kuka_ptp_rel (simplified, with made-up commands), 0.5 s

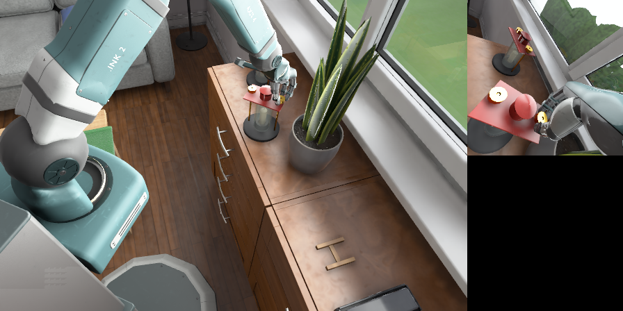R joints 26 42 104 -4 -7, 616 -249 161, -4 -7 -100, 94 -34 -1, 17, tips 13 30 124, 21 62 125, 4 61 125. Torso joints 763. Base. Camera -91 -354 810, 56 19 -80, 37 -93 3

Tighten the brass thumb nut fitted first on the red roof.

PTP_REL {A1 0.25, A2 -0.02, A3 0.11, A4 0.18, A5 5.22}
GRIP(1.1)
SET_thumb({thumb_x 0.3, thumb_y 1.0, thumb_z -1.0})
